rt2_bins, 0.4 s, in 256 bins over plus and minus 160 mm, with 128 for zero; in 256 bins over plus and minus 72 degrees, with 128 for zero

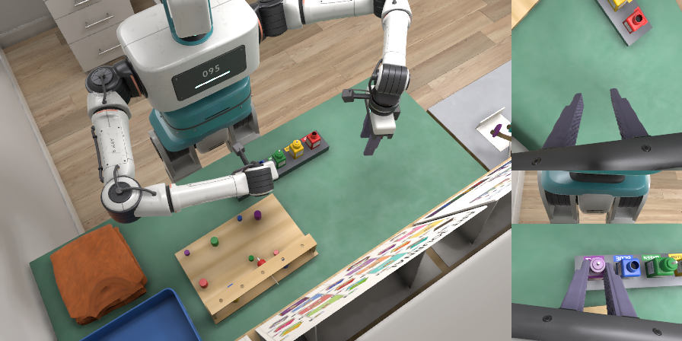R 316 -20 98, -53 9 -85, 16 99 1, 23. L 455 293 196, 0 0 -100, -88 48 0, 45. Base. Camera 836 -251 1178, -42 22 -88, 51 86 -3

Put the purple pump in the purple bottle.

0 128 128 124 128 127 128 255 128 128 128 128 128 128 166 128 128 128
